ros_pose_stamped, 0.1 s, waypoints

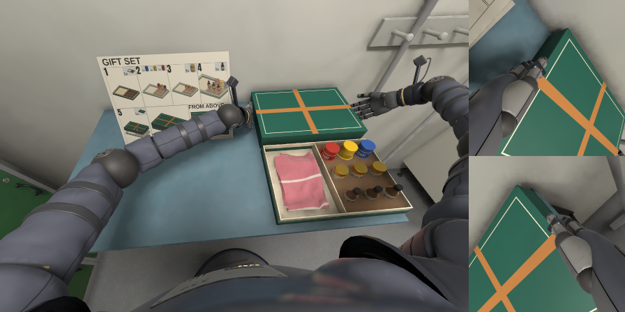R 593 -567 112, 31 90 -32, 49 -44 -75, 30, tips 55 104 75, 26 144 97, 5 154 102, -18 145 97, -39 123 85. L 607 -228 108, 12 -97 -21, -70 -23 68, 30, tips 56 -104 74, 27 -144 97, 5 -154 102, -18 -144 98, -40 -122 86. Base. Head -10 55. Camera 122 -13 554, 56 -10 -82, -17 -98 0
right_pose: {position: {x: 0.5927, y: -0.5673, z: 0.1116}, orientation: {x: -0.802, y: -0.131, z: -0.274, w: 0.514}}
right_gripper: {position: 0.0301}
right_thumb: {thumb_x: 0.0550, thumb_y: 0.1037, thumb_z: 0.0746}
right_index: {index_x: 0.0265, index_y: 0.1436, index_z: 0.0969}
right_middle: {middle_x: 0.0048, middle_y: 0.1539, middle_z: 0.1017}
right_ring: {ring_x: -0.0178, ring_y: 0.1449, ring_z: 0.0970}
right_little: {little_x: -0.0395, little_y: 0.1226, little_z: 0.0855}
left_pose: {position: {x: 0.6072, y: -0.2284, z: 0.1077}, orientation: {x: 0.732, y: -0.260, z: 0.282, w: 0.563}}
left_gripper: {position: 0.0298}
left_thumb: {thumb_x: 0.0557, thumb_y: -0.1038, thumb_z: 0.0745}
left_index: {index_x: 0.0270, index_y: -0.1436, index_z: 0.0967}
left_middle: {middle_x: 0.0046, middle_y: -0.1536, middle_z: 0.1018}
left_ring: {ring_x: -0.0178, ring_y: -0.1444, ring_z: 0.0976}
left_little: {little_x: -0.0400, little_y: -0.1224, little_z: 0.0855}
base: {forward: 0.0000, left: 0.0000, turn_left: 0.000}
head: {pan: -0.176, tilt: 0.960}

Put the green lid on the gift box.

right_pose: {position: {x: 0.5941, y: -0.5523, z: 0.1088}, orientation: {x: -0.801, y: -0.133, z: -0.274, w: 0.514}}
right_gripper: {position: 0.0295}
right_thumb: {thumb_x: 0.0552, thumb_y: 0.1037, thumb_z: 0.0744}
right_index: {index_x: 0.0264, index_y: 0.1438, index_z: 0.0968}
right_middle: {middle_x: 0.0044, middle_y: 0.1550, middle_z: 0.0998}
right_ring: {ring_x: -0.0177, ring_y: 0.1446, ring_z: 0.0980}
right_little: {little_x: -0.0395, little_y: 0.1227, little_z: 0.0853}
left_pose: {position: {x: 0.6057, y: -0.2429, z: 0.1041}, orientation: {x: 0.733, y: -0.260, z: 0.281, w: 0.562}}
left_gripper: {position: 0.0293}
left_thumb: {thumb_x: 0.0562, thumb_y: -0.1045, thumb_z: 0.0742}
left_index: {index_x: 0.0270, index_y: -0.1432, index_z: 0.0971}
left_middle: {middle_x: 0.0047, middle_y: -0.1530, middle_z: 0.1017}
left_ring: {ring_x: -0.0179, ring_y: -0.1437, ring_z: 0.0982}
left_little: {little_x: -0.0399, little_y: -0.1223, little_z: 0.0855}
head: {pan: -0.172, tilt: 0.960}
